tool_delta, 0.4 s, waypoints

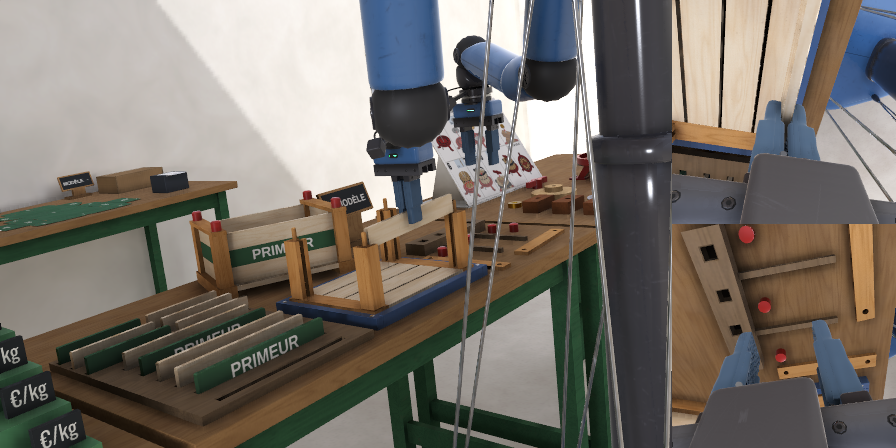R 289 214 1623, 0 100 0, 74 0 -67, 46. L 97 247 1267, 2 100 2, 74 0 -67, 7. Base. Camera 383, -2 19 98, 99 13 0

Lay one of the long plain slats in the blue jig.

R500500500 L501500546500496500493 B500500500
